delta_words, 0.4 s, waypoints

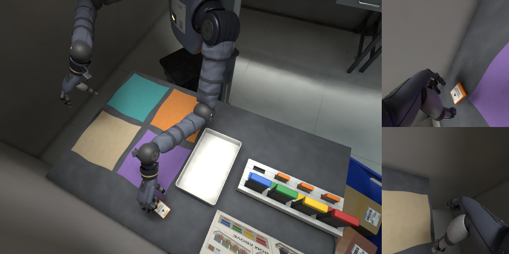R -513 691 531, 0 100 0, -88 0 -48, 96, tips 15 -12 123, 21 106 124, 4 106 125, -13 107 122, -28 104 102. L -181 822 121, 38 88 -28, 60 0 80, 41, tips 15 -8 124, 15 -85 125, 6 -44 74, -10 -40 66, -21 -39 60. Base. Camera 891, -5 88 48, 100 6 0

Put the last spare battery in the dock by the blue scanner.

R up 1 L left 11 down 4 near 2 tipnear 1 cw 2 tipright 1 open 1t500500500i500501500m500500500r500500500l500500500 B500500500
